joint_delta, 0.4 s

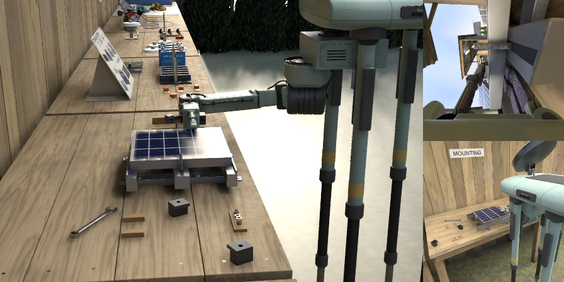R joints 101 77 -96 111 -19 79 0, 554 -68 73, -1 100 -9, 0 -9 -100, 34. Torso joints 615. Base. Camera 653 1662 599, -8 -95 -31, -100 9 -1

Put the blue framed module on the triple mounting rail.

R501494492495491503492499 B500500500
